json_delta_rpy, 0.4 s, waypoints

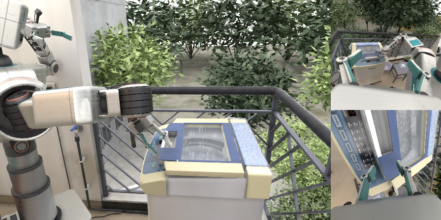R 532 -356 933, 41 -41 -82, 58 -58 58, 72. L 298 118 1401, 35 -89 -29, -93 -35 -2, 144. Camera -32 -1133 1474, 57 74 -35, 79 -62 -3

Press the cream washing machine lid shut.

{"right": {"position": {"x": 19.2, "y": -18.9, "z": 26.4}, "rotation": {"roll": 0.0, "pitch": -0.1, "yaw": 0.1}, "grip": 0.24}, "left": {"position": {"x": -0.1, "y": 0.1, "z": 0.1}}}
